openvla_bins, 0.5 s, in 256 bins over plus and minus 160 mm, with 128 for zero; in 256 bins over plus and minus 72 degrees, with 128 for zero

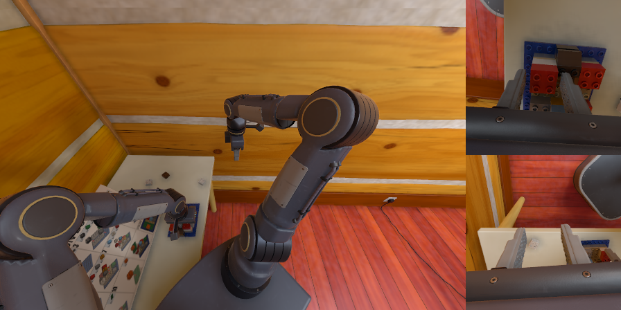R 13 -7 674, 0 68 73, 7 73 -68, 43. L -205 308 688, 0 68 73, -100 1 -1, 43. Base. Camera 1524, 0 -68 -73

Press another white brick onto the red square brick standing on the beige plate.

128 128 128 128 128 128 100 93 81 111 131 126 126 119 128 128 128
